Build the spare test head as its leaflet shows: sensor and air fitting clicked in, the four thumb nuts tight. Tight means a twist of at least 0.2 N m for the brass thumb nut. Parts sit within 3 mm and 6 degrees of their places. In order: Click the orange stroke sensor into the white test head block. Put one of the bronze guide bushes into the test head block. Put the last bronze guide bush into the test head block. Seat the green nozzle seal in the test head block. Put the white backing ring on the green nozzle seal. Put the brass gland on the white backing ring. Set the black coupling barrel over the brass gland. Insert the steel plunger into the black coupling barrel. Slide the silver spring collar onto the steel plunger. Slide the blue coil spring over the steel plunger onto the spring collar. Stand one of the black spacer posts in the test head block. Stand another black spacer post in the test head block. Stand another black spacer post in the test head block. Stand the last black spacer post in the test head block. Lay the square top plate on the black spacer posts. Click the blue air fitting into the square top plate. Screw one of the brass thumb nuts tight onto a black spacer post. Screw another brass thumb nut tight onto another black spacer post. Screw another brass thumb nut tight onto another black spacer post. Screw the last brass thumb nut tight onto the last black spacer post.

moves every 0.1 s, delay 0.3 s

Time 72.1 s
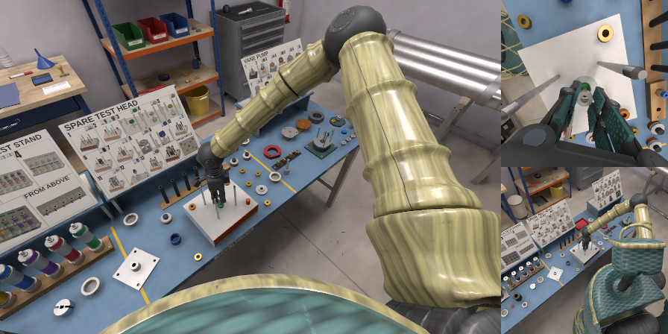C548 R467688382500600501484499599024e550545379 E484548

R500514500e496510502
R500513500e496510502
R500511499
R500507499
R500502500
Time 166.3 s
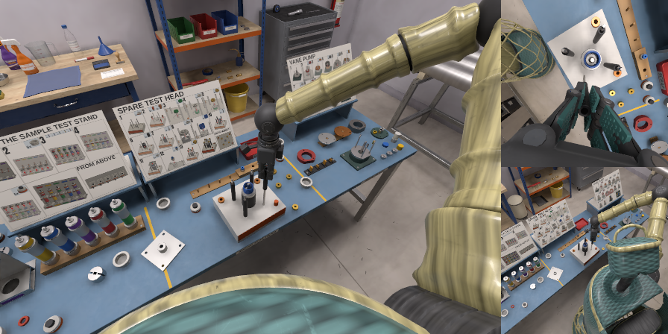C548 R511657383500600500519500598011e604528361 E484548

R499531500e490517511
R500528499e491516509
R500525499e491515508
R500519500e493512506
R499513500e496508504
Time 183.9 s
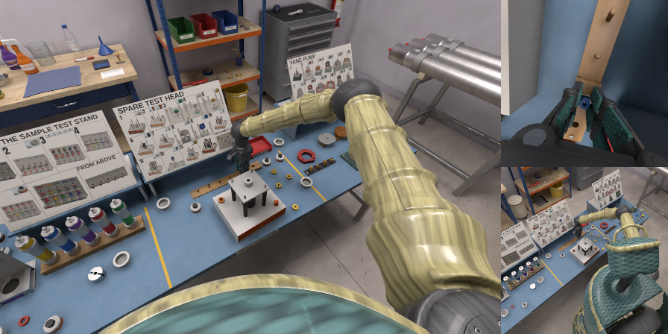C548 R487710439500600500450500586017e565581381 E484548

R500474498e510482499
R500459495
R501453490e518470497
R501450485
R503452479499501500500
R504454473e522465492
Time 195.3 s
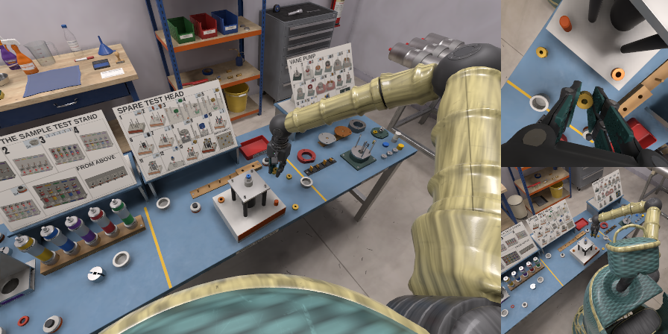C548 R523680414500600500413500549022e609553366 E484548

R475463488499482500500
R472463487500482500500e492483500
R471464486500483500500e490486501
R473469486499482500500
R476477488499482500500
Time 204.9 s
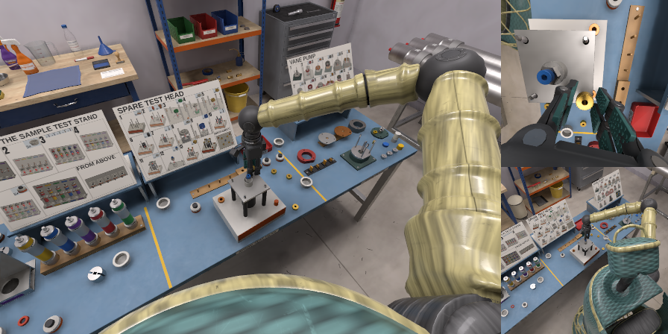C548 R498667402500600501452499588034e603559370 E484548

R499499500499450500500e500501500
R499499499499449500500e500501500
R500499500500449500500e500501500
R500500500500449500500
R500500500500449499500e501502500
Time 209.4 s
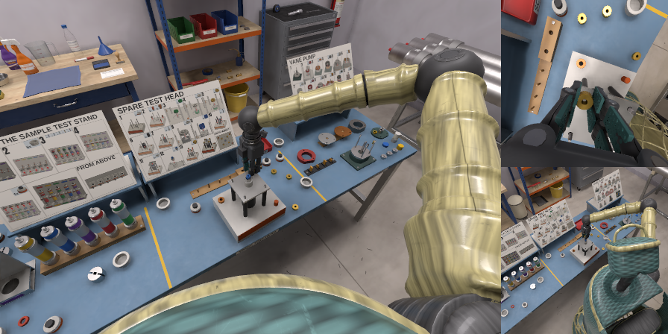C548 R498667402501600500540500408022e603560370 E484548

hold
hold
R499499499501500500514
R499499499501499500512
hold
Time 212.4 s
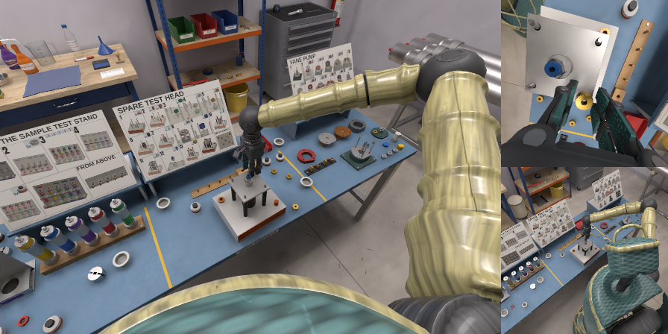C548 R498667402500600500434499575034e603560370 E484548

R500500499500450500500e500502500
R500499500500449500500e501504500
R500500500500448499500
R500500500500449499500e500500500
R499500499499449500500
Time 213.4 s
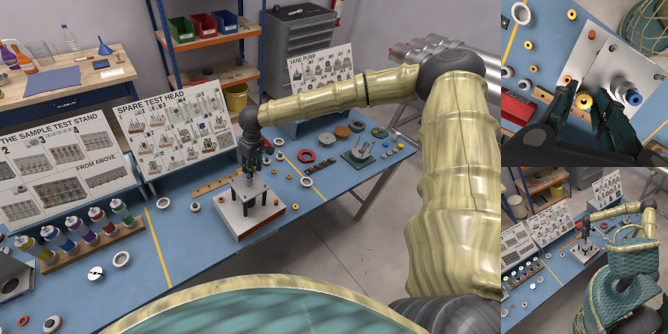C548 R498667402500600500433500425034e603560370 E484548

hold
hold
hold
hold
R499500499500522500500e500499500
R499500499501544500500e500499500
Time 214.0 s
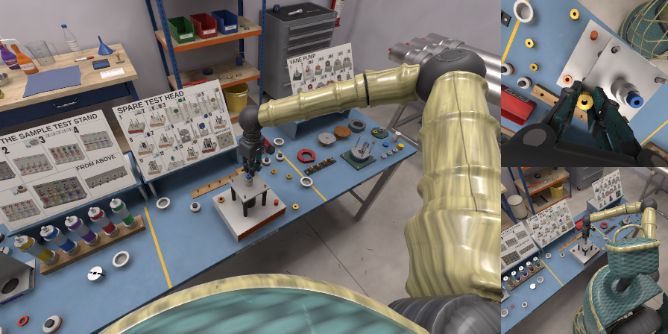C548 R499667402500600500433500425022e603560370 E484548

R499500499501552500500e501502500
R499500500500552500500
R499500500500551500500e500499500
R499500500501551500500
R499500500501551501500e500500500
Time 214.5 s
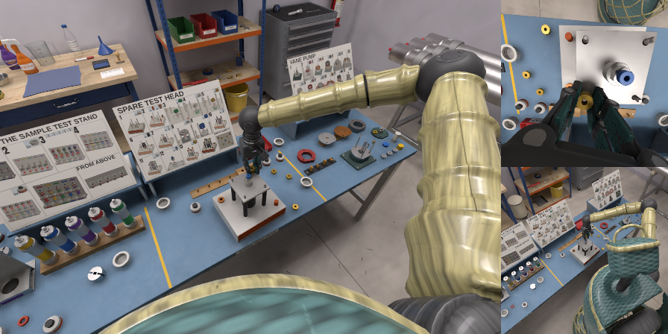C548 R498667402500600500401500488022e603560370 E484548

R500500500501550501500e503502499
R500500500501549501500
R500500499500549500500e500500500
R499500499500549500500
R499500499501549501500e500502500
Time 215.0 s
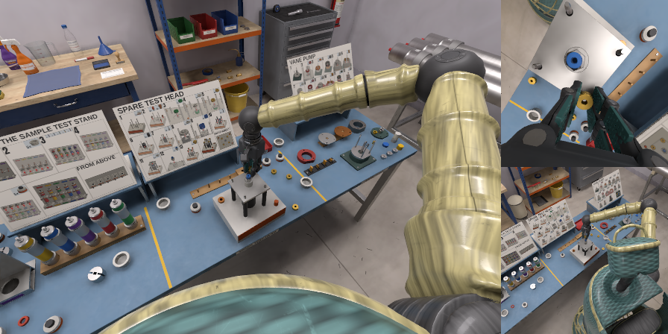C548 R499667402500600500433500574022e603559370 E484548

R500500499501549501500
R500499499501549501500e502501499
R500499499500549500500
R500499499500549500500e500500500
R499499499500549500500
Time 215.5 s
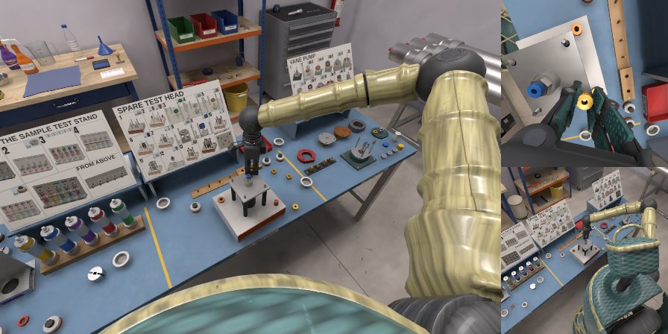C548 R499667402500600501521499598022e603560370 E484548

R500499499500549500500e500500500
R500500499501549500500e501502500
R500500499501551500500
R500500499500551501500e500501500
R499500499500551501500e503503499
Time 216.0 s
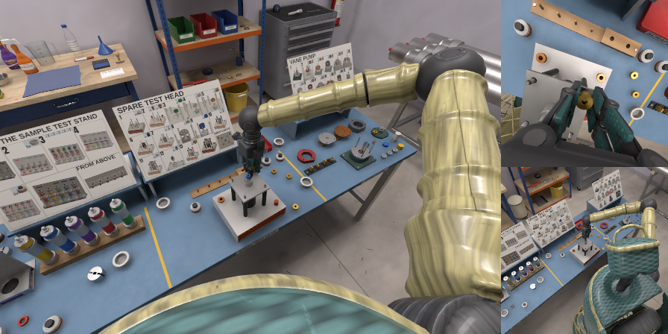C548 R499667402500600501591499542022e603560370 E484548

R500500499501552501500
R500500499501552501500e502500499
R499499499500552501500
R499499499500551501500e500501500
R499500499501551501500e501504500
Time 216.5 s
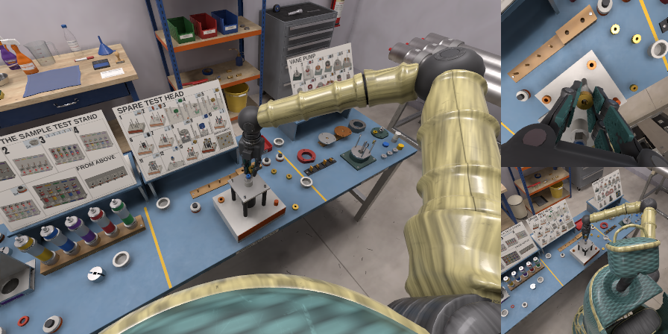C548 R499667402501600501585500447022e603559370 E484548

R499500499501552501500
R499500499501542501500e502499499
R499499499501521500500
hold
hold
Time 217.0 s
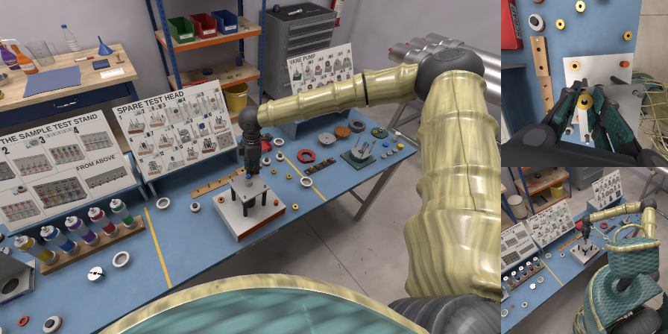C548 R498667402500600500509500400022e603559370 E484548

R499499499500500500515
R499499499500500500512
hold
R500500500501499500500
R500500500501497500500
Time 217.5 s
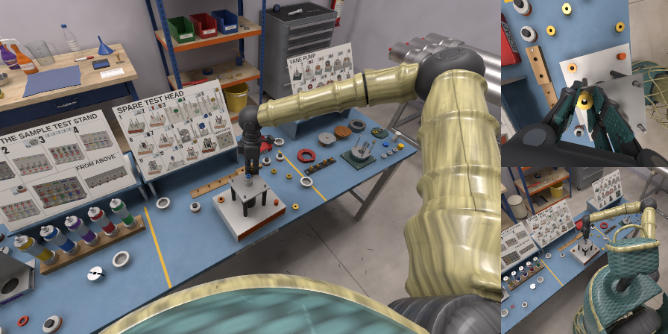C548 R498667402500600500504500400035e603559370 E484548

R500500500500480500500e501503500
R499500500499460500500
R500500500500451500500e500501500
R500499500500449500500
R500499499500449499500e500501500
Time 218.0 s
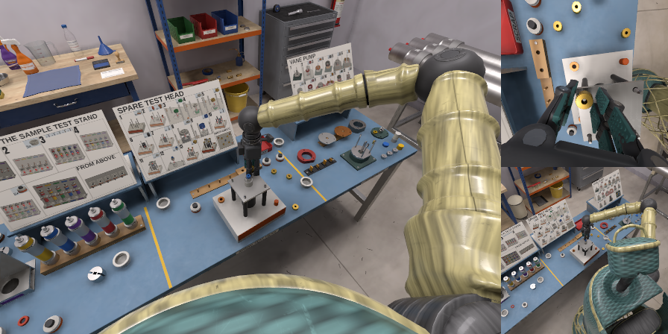C548 R498668402500600500534500406034e603560370 E484548

R499499499500448499500
R499500499500448500500e500501500
R499500500500449500500e500502500
R500500500500449499500e500501500
R500500500500448499500
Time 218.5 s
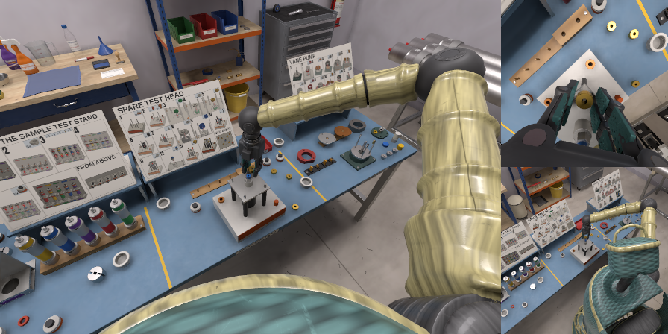C548 R498667402500600501597500476034e603560370 E484548

R500500500500448499500e500499500
R499499499500449500500e503503499
R500499499499449500500
R500500500500449499500e500499500
R499500500500450499500e501501500
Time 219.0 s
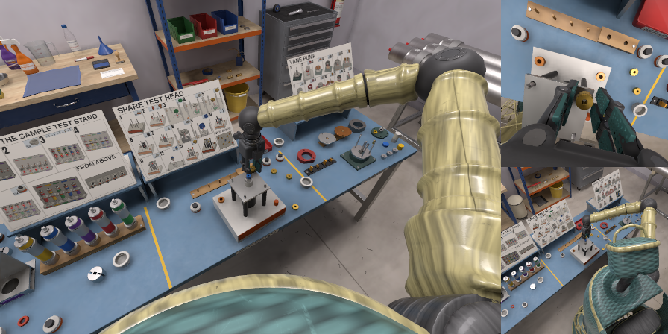C548 R498667402500600501573499568034e604560370 E484548

R499500499500451499500
R500500500500451500500e500501500
R500499500500451500500
R500500500500451500500e500501500
R499500500500451499500e501502500
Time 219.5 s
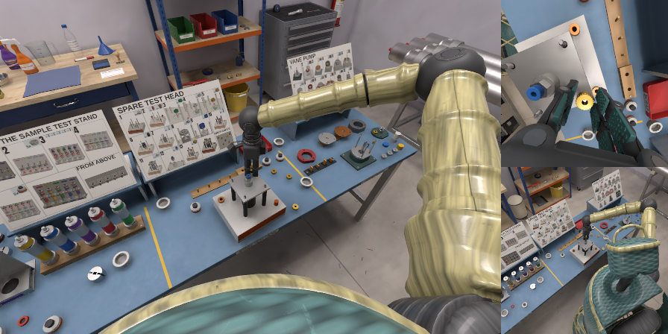C548 R498667402500600501487499599034e603560370 E484548

R500500499500451499500
R500499499500451500500e499499500
R499499499500451500500e500502500
R500500500500450499500e501503500
R500500500500449499500
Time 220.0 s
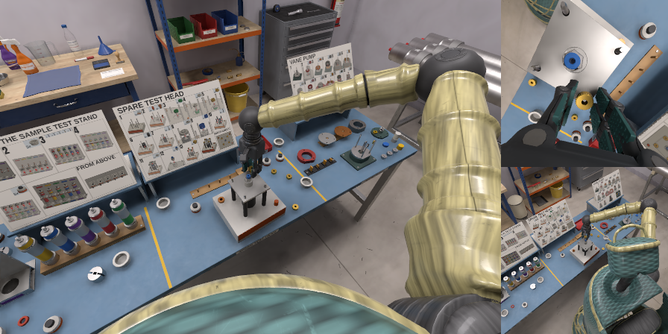C548 R499667402500600501412499548034e603559370 E484548

R499500500499449500500e500500500
R499499500499448500500e500501500
R500500499500448499500e501502500
R500500500500460500500
R500500500500481500500
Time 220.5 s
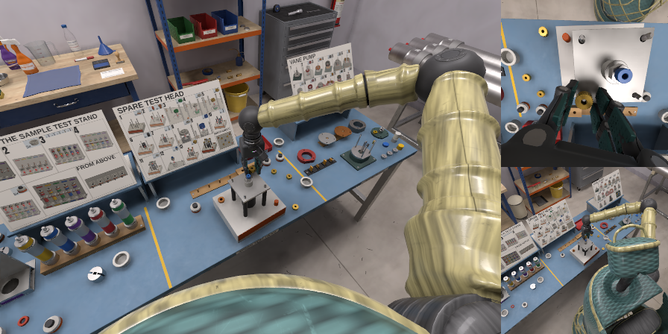C548 R498667402500600500411500455034e603560370 E484548

hold
hold
R499500499500501500479
hold
hold
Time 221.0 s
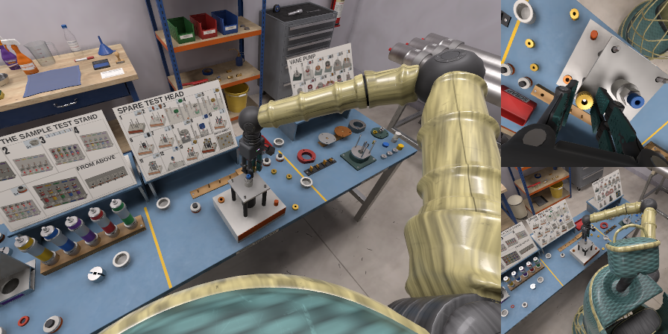C548 R499667402500600500433500426034e603560370 E484548

hold
hold
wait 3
R499499499500522500500e500501500
R499499499500543500500
R499499499500550501500e500501500
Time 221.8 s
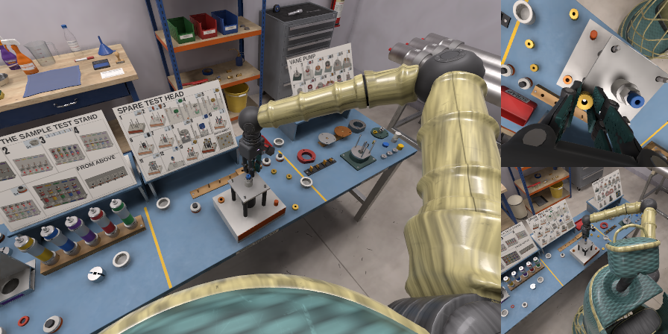C548 R498668402500600500432500426022e603560370 E484548

R499499499500552501500
R500499499501552501500e502500499
R499499499501551501500e502502499
R499499499500551501500
R499499499500552501500e500501500
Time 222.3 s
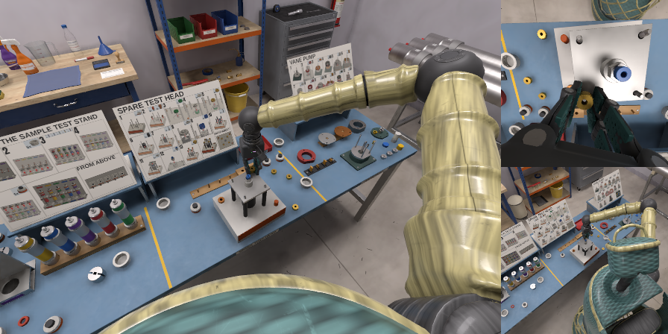C548 R498668402500600500400500498022e603560370 E484548

R499499499501551501500
R499499499501551501500e503502499
R500499499501551501500
R500499499501551501500e502500499
R500499499501552500500e500502500
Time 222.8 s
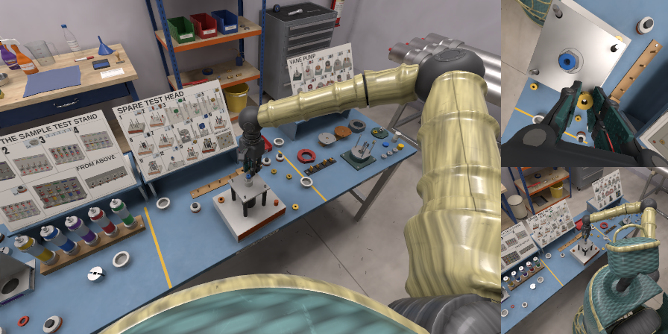C548 R498668402500600500443500582022e603560370 E484548

R499499499501552500500
R499499499501551500500e500499500
R499499499501551500500
R500499499501551500500e500501500
R500499499501551500500
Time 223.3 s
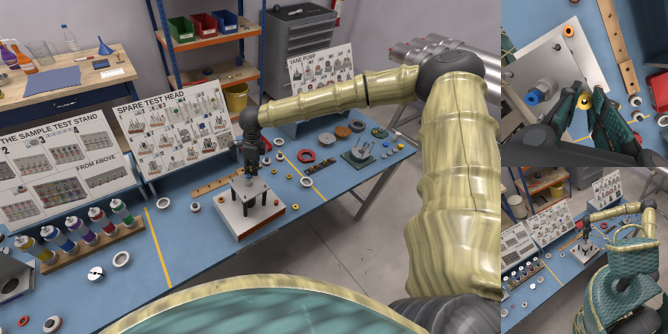C548 R498668402500600500536500593022e603560370 E484548

R500499499501551500500e500500500
R500499499501552500500
R499499499501552500500e500500500
R499499499501551500500
R499499499501551500500e500500500
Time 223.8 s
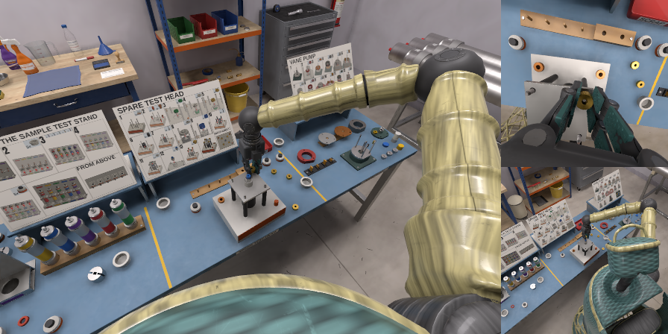C548 R499668402500600500598500522022e603560370 E484548

R500499499501552501500
R500499499501552501500e503502499
R500499499501551501500
R499499499501551501500e500501500
R499499499501548500500
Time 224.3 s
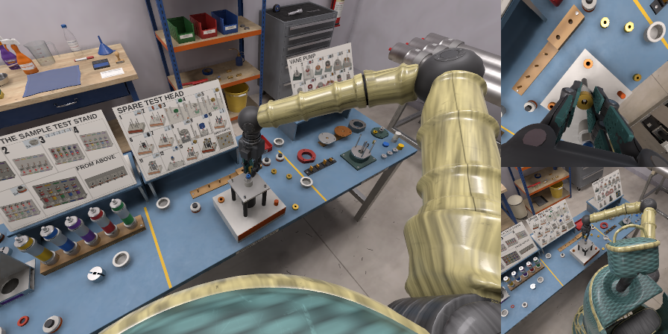C548 R499668402500600500572500431022e603560370 E484548

R499499499501529500500
R500499499501510500500
hold
hold
R499499499501500500515
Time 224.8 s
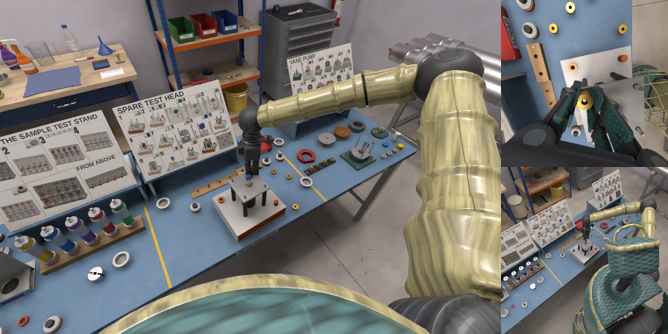C548 R498668402500600500506500400022e603559370 E484548

R499499499501500500512
hold
R500500500500499500500
R500500500500496500500e503503499
R500500500500478500500e503502499
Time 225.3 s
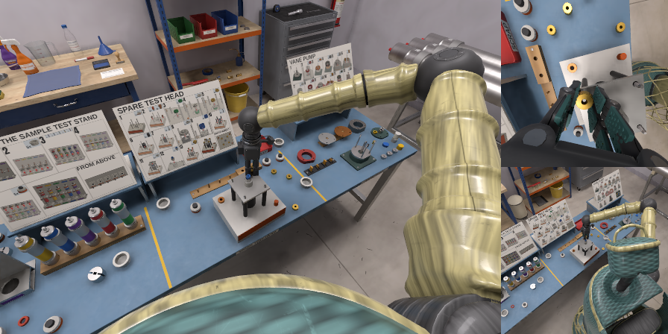C548 R498668402500600500505500400034e602559370 E484548

R500500500500458500500e500501500
R499499500500450500500e500500500
R499499499500449499500e500500500
R500499500500449499500
R500500500500449500500e500500500
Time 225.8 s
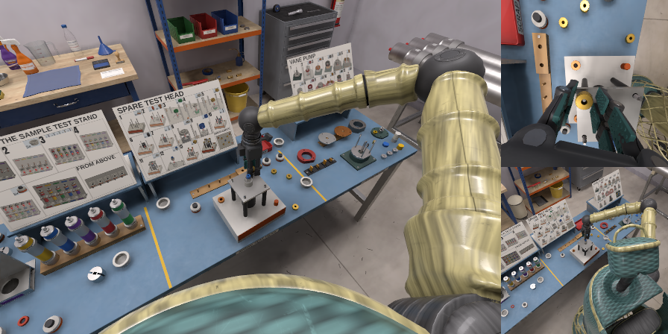C548 R498668402500600500546500411034e603560370 E484548

R499500500500448500500e501503500
R500500499500449499500
R500500500500449499500e500500500
R499499500500449500500
R500500499499448500500e500502500
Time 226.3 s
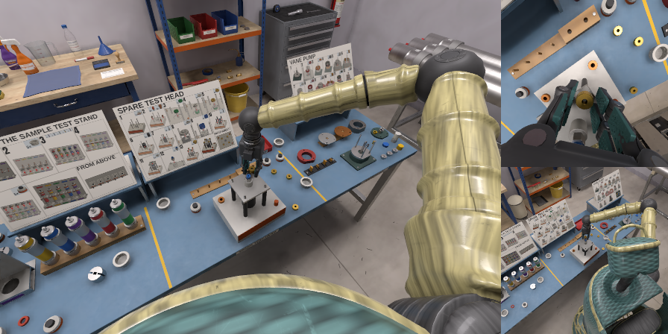C548 R498668402500600501599500489034e603560370 E484548

R500499499500448499500e500502500
R500500500500449499500
R499500500500449500500e500500500
R499499500500450500500e500501500
R500500499500451499500e500500500
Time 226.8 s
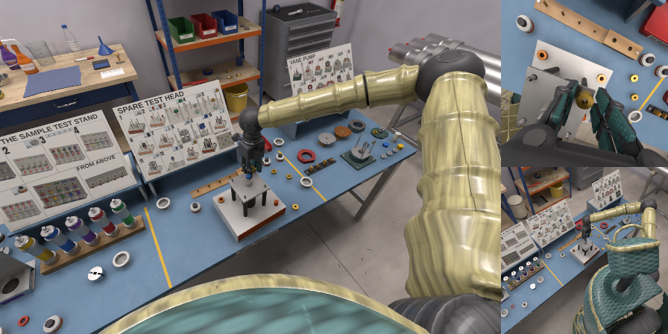C548 R498668402500600501564499577034e603559370 E484548

R500500500500451499500e500500500
R499500500500451500500e500500500
R499499500500451500500e500500500
R500499499500451499500e500500500
R500500499500451499500e500500500
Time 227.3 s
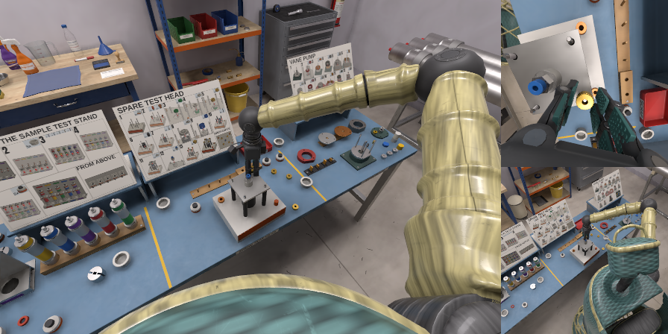C548 R498668402500600501475499597034e603560370 E484548

R500500500500451500500e500502500
R499500500499451500500
R500500499500450500500e500501500
R500499499500449500500e500503500
R500499500500448499500
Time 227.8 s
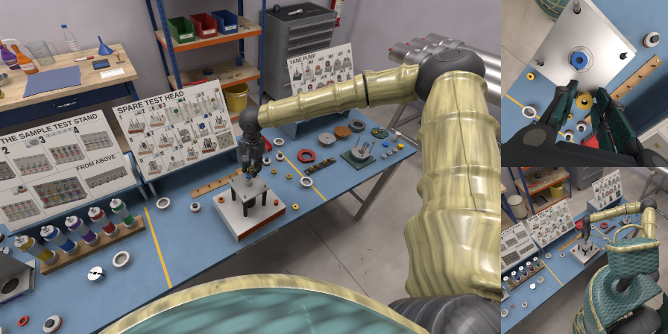C548 R499668402500600501407500537034e603560370 E484548

R499499500500449499500e500499500
R499500500500449500500
R500500499500462500500e500502500
R500499500500483500500
hold
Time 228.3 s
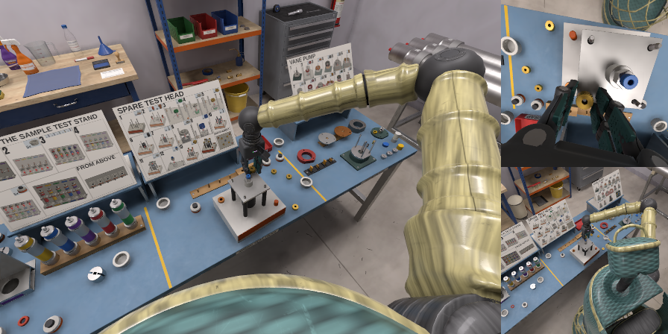C548 R498667402500600500417500444034e603560370 E484548

R499500500500500500479
hold
hold
hold
hold
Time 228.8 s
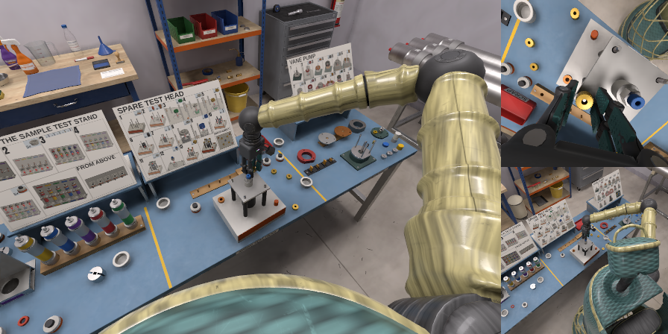C548 R498668402500600501434500425024e603560370 E484548

hold
R500500499500522500500
R500500499500543500500e500500500
R500500499500550500500
R500500499500550500500e500500500
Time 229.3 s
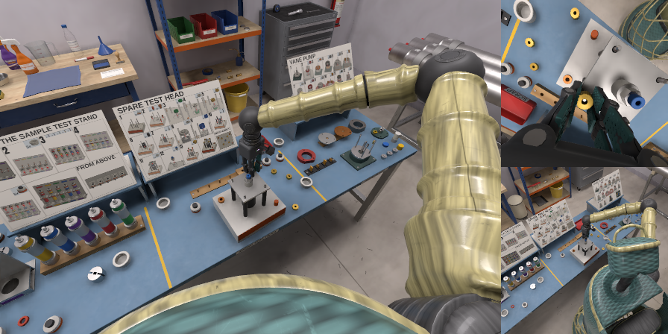C548 R498668402500600501424500434022e603560370 E484548

R500500499500550501500e503502499
R499500499500550501500e503501499
R499500499500551501500e500501500
R499500499501550501500e500502500
R499500499501550501500
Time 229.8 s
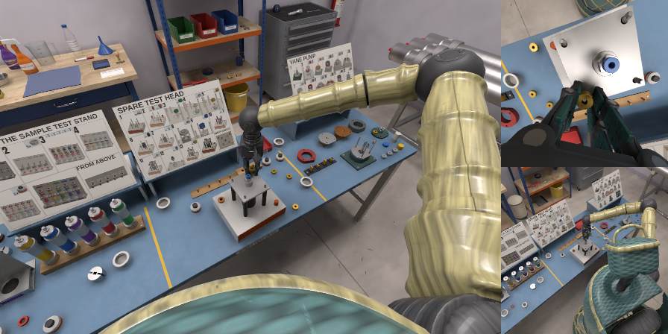C548 R499668402500600500403500523022e603560370 E484548

R499500499501550501500e502499499
R499500499500550501500e503502499
R499500499501550501500e503502499
R499500499501550501500
R499500499501550500500e500499500
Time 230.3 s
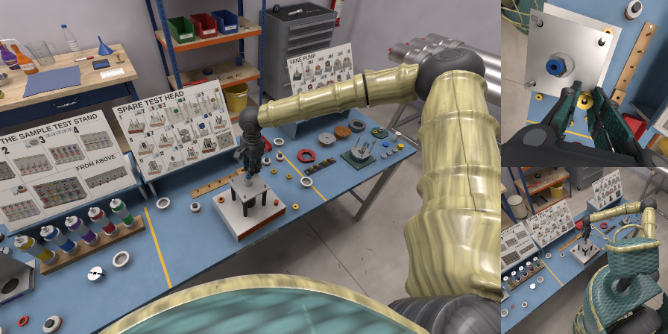C548 R499668402500600500463500593022e603560370 E484548

R499500499500550500500
R499500499501550501500e500501500
R499500499501551501500e501504500
R499500499500550500500
R499500500500550500500e500499500
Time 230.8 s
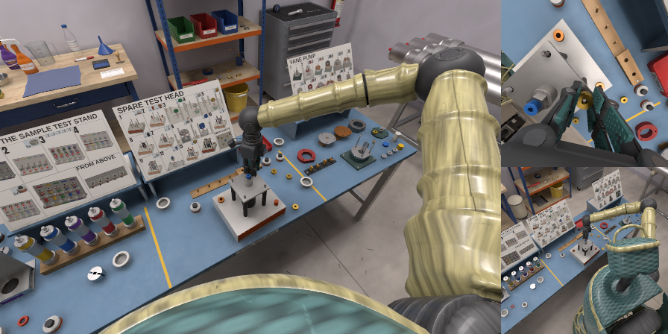C548 R499668402500600501555499584021e603559370 E484548

R499500500500550501500e503503499
R500500500501550501500
R500500499501551501500e499499500
R499500499500550501500e500503500
R499500499500539500500
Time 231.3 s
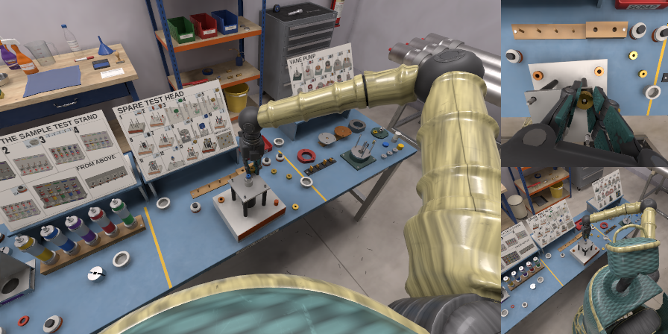C548 R498668402500600501600500504021e603560370 E484548

R500500499500526500500
R500500499500518500500
R500500499500512500500e501504500
R500500499500507500500
hold
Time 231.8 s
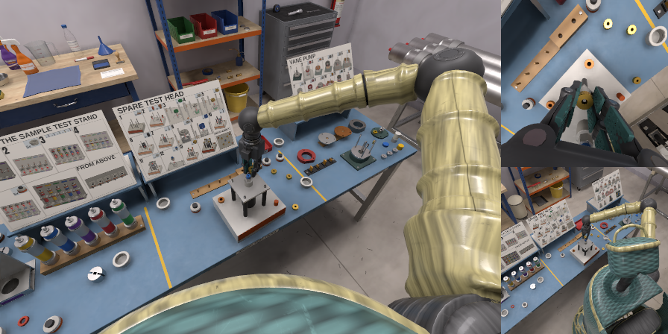C548 R499668402500600501585500447023e603559370 E484548

hold
R500500499500503500514
R500500499500503500511
hold
R500499499
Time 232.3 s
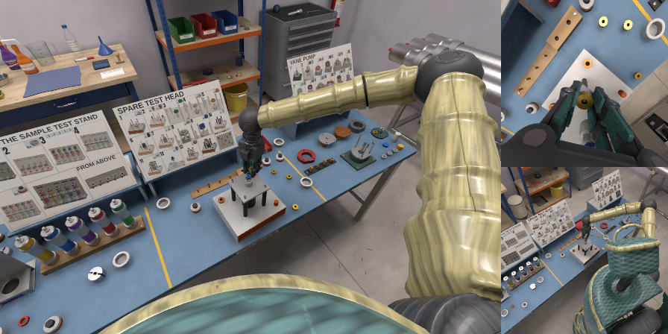C548 R499668402500600501582500443024e603561370 E484548

hold
hold
hold
R500489500500499500500
R502478499500496500515
R512477496500491500500
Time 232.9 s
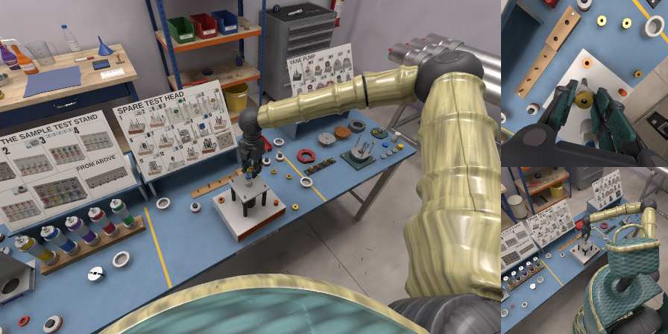C548 R498668402500600501581500441035e603561370 E484548

R524482492500486500500e528495485
R537490489500484500500e536501480
R546498487499484500500e542501475
R548505486499483499500e541504474
R546510486500482499500e540509473
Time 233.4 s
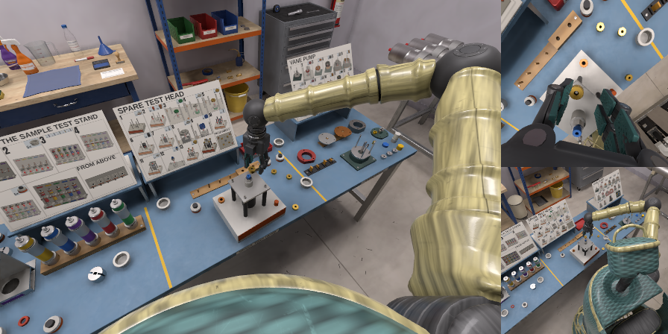C548 R506659400500600501589501455050e615556364 E484548

R541515487500482499500
R537520488499482499500
R532525490499482499500
R528530491500482500500
R523535493500482500500e514516489
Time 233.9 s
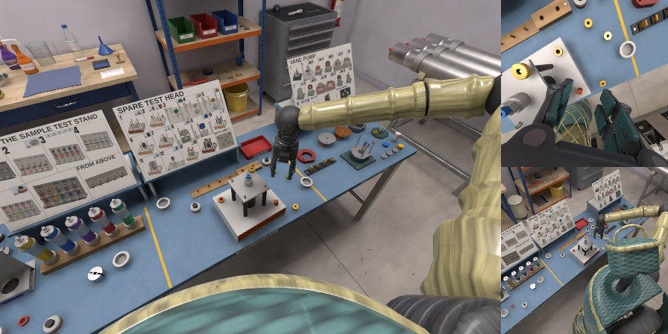C548 R531664393500600501599500487050e635560350 E484548

R519539494500482500500e507516495
R514544495500482499500e498515503
R509546497500482499500e494515507
R504542498500486500500e491514509
R501533499500490500500e491511509
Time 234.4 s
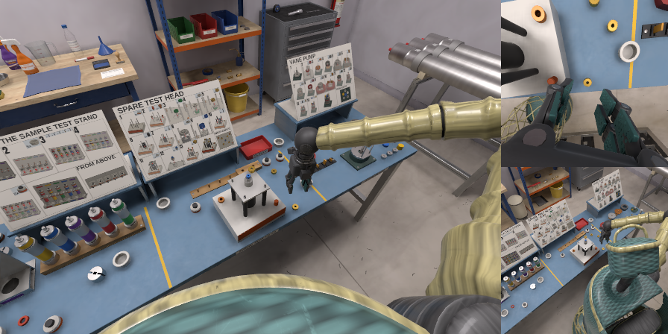C548 R544683389500600500598500522050e640568346 E484548

R500520499e494509506
R500511499e497505503
R500506499
R499503500
hold
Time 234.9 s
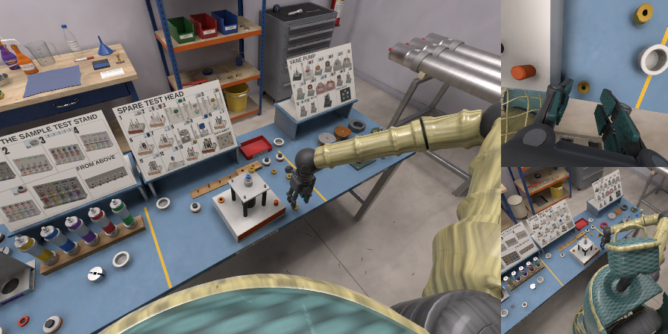C548 R546701388500600500591500541050e636574349 E484548

hold
hold
R499510500500499500493
R498520500
R498523500
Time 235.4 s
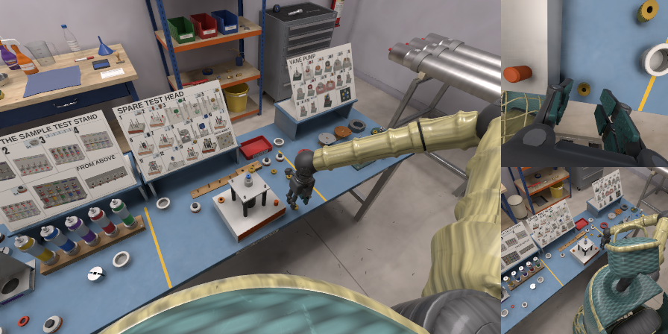C548 R546702388500600500592500540050e635574350 E484548

R498520501
R499514500
R500508499
R500504500e501505499
R499502500
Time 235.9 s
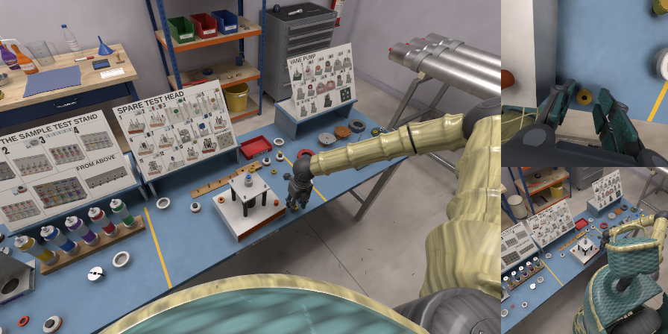C548 R545712388500600500591500541043e631578354 E484548

hold
hold
R500500499500500500470
hold
hold
